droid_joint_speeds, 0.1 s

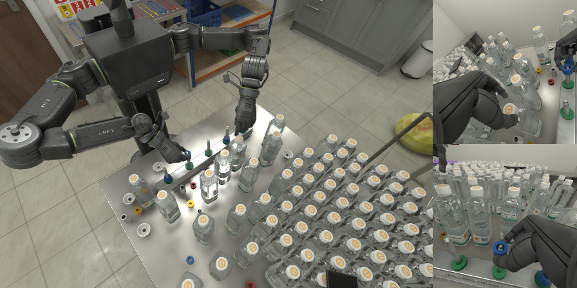R joints 103 46 -117 136 29 -56 137, 449 -45 145, 10 58 -81, 99 -17 0, 11, tips 13 22 104, 13 53 105, 6 38 52, -8 35 47, -18 34 43. L joints 95 51 -81 104 95 -64 16, 524 121 249, -10 -10 -99, -75 67 0, 21, tips 13 -16 105, 13 -63 106, 5 -36 62, -8 -34 55, -18 -33 50. Torso joints 694. Base. Camera 831 -242 823, -43 38 -82, 64 77 3

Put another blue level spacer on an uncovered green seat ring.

[-0.46, -0.09, -0.12, -0.20, -0.59, 0.03, 0.19, 1.00, 0.000, 0.000, 0.000, 0.000, 0.000, 0.000, 0.000, 0.000, 0.000, 0.000, 0.000, 0.000, 0.000, 0.000, 0.000, 0.00, 0.00, 0.00, 0.00, 0.00, 0.00, 0.00, 0.74, 0.000, 0.000, 0.000, 0.000, 0.000, 0.000, 0.000, 0.000, 0.000, 0.000, 0.000, 0.000, 0.000, 0.000, 0.000, 0.002, 0.000, 0.000, 0.00]
